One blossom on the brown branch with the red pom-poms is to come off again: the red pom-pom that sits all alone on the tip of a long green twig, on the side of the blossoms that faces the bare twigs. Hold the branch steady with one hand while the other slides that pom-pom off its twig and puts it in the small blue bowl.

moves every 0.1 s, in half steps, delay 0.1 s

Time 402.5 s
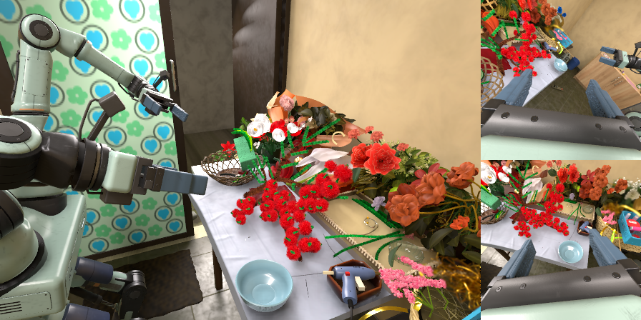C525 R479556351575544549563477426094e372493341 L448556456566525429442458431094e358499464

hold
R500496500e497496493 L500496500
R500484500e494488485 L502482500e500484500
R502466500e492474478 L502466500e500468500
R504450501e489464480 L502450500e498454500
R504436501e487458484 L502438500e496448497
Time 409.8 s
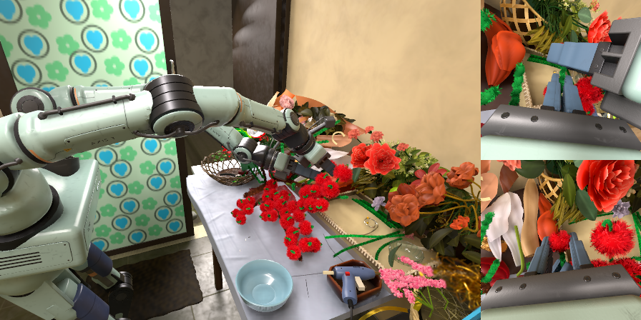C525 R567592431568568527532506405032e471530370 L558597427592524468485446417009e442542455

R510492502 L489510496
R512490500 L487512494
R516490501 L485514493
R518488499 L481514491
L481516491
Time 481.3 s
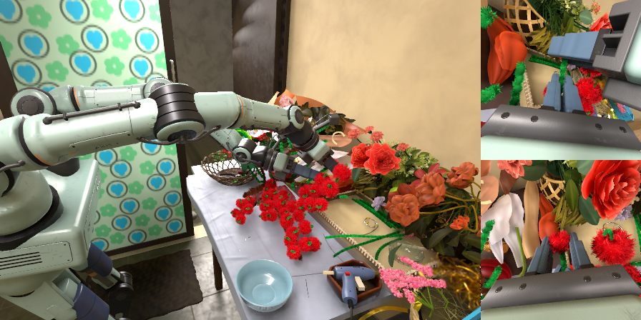C525 R569591432566570527532506405032e471534373 L558597428592523470486446417009e442542455

hold
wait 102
R520484499
hold
hold
hold
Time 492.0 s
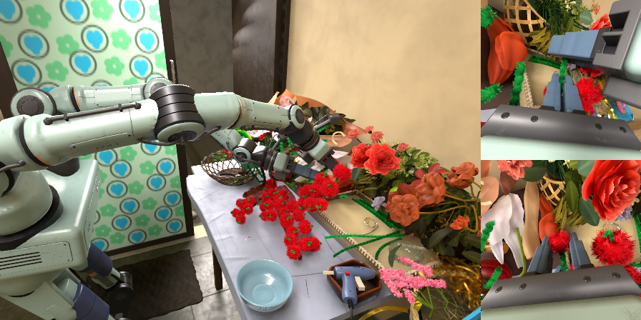C525 R569591432566571527532506405032e471534373 L558597428592523470486446417009e442541455

hold
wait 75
R520484499
hold
hold
hold
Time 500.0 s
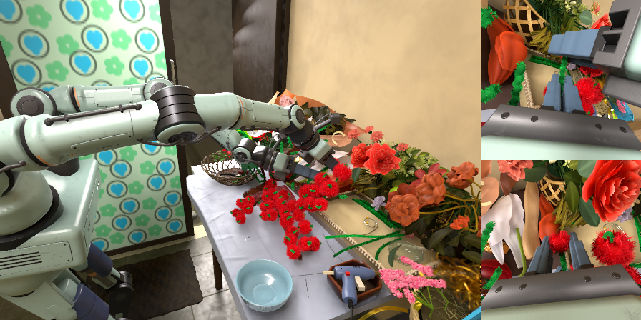C525 R569591433566571527532506405032e471535374 L558597428592523470486446417009e442542455

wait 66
R521484497
hold
hold
hold
hold
hold
hold
hold
hold
hold
hold
hold
hold
hold
hold
hold
hold
hold
hold
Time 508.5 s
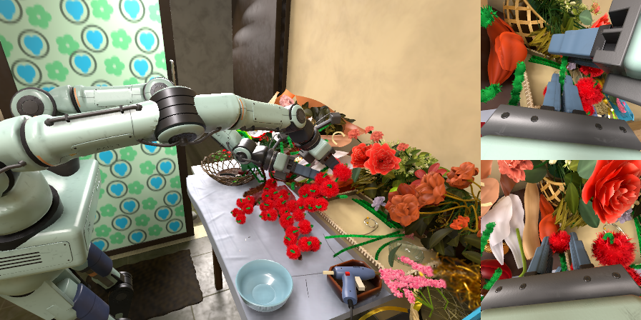C525 R570591433566571527532506405032e471535374 L558597428592523470486446417009e442541455

hold
hold
hold
hold
hold
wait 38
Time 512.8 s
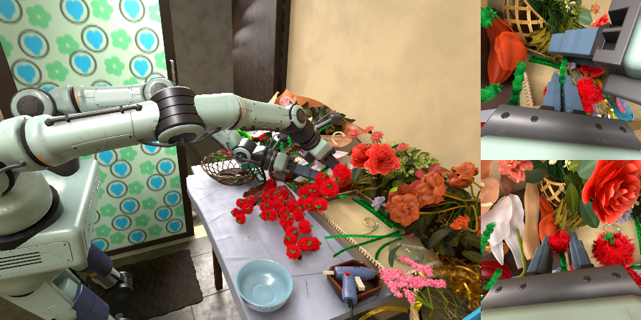C525 R570591433566571527532506405032e471535374 L558597428592523470486446417009e442541455

hold
hold
hold
hold
hold
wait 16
